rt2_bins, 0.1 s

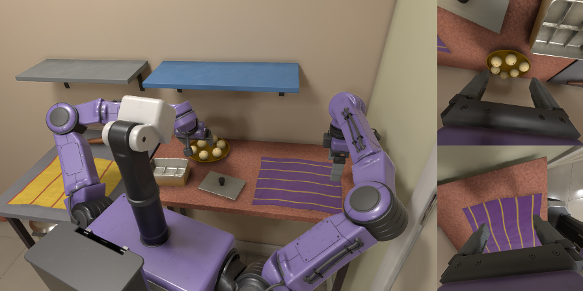R 537 -315 909, 0 0 -100, -97 -24 0, 94. L 469 142 926, 53 15 -83, -26 96 0, 87. Base. Camera -252 -359 1536, 70 40 -59, 46 -89 -6

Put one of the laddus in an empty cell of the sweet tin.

0 128 128 128 128 128 128 0 133 130 122 129 132 115 125 128 128 128
